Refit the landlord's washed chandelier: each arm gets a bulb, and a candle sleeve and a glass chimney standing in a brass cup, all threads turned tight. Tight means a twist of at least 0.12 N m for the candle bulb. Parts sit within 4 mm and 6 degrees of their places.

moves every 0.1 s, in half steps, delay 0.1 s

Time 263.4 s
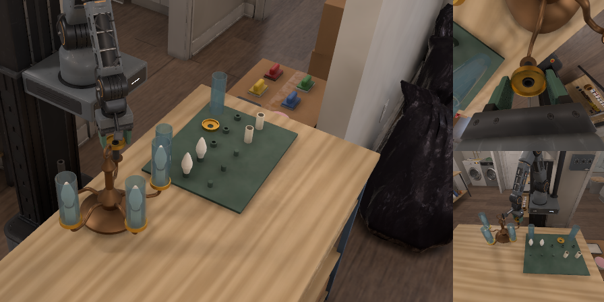C540 R442781583500600500409500458059e421662628

R500540500
R501552498
R500552500
R499540502
R500526500
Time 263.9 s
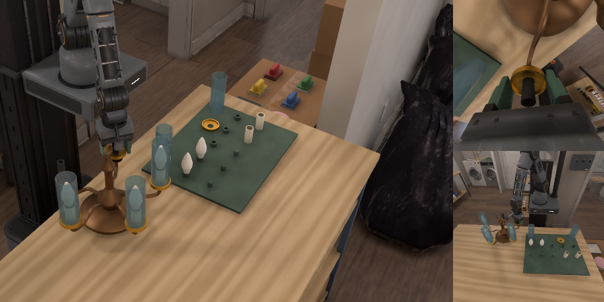C540 R442792583500600500409500458059e426668618

R500512500
hold
hold
R500500500
hold
hold
hold
R500500500500500500517
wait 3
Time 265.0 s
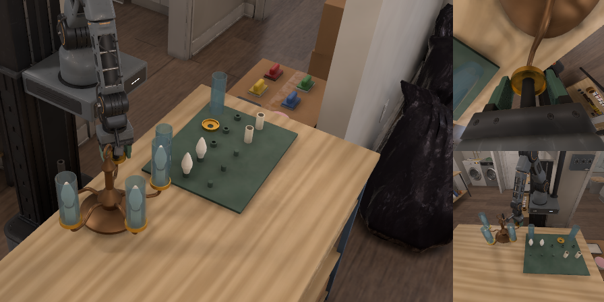C540 R442794582500600500409500458061e426669617

hold
hold
hold
hold
R500482500
R502462501
